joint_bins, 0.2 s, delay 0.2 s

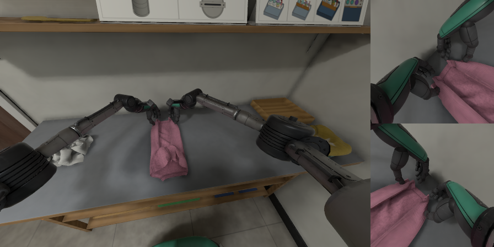R joints 78 20 -75 58 69 -45 17, 685 -36 828, -3 17 -98, 92 39 4, 42, tips 15 19 124, 21 75 125, 4 75 126, -12 76 121, -28 77 110. L joints 74 22 -68 56 70 -46 8, 690 63 825, -3 -20 -98, -91 40 -5, 41, tips 15 -19 124, 21 -75 125, 4 -75 125, -13 -75 122, -28 -78 109. Torso joints 226. Base. Head -9 34. Camera 151 -13 1282, 73 -12 -68, -15 -99 2

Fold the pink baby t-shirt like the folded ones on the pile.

130 123 127 123 127 124 129 111 128 128 128 128 128 128 128 128 128 128 128 128 128 128 128 130 124 126 123 125 125 129 109 128 128 128 128 128 128 128 128 128 128 128 128 128 128 128 128 128 128 128 128 128
